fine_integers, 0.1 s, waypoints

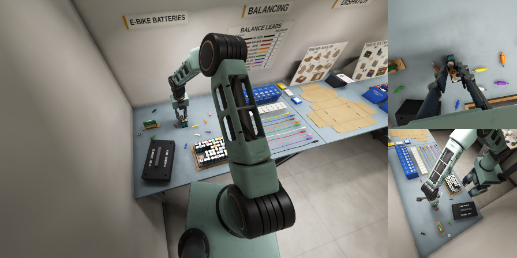R 529 278 74, 0 -1 -100, 40 -92 1, 30. Base. Camera -9 142 751, 56 6 -83, 10 -99 0
52942,27827,7388,30706,6365,42,2988,0,0,0

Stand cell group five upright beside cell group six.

52945,27818,7400,30739,6226,50,877,-15,59,9
